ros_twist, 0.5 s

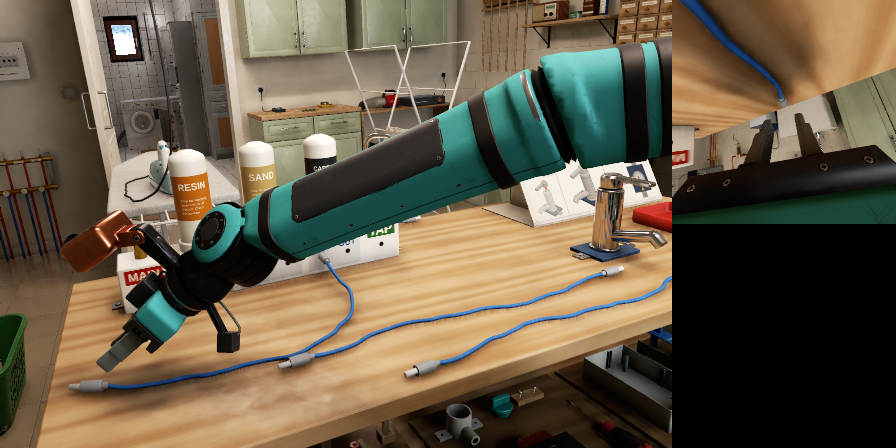R 412 788 57, 10 78 -62, -99 13 0, 30. Base. Camera -196 543 398, 95 -8 -30, -10 -99 -6

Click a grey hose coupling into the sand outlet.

twist: {linear: {x: 0.005, y: 0.051, z: -0.064}, angular: {x: 0.00, y: 0.00, z: 0.02}}
gripper: {position: 0.030}
cmd_vel: {linear: {x: 0.000, y: 0.000}, angular: {z: 0.000}}
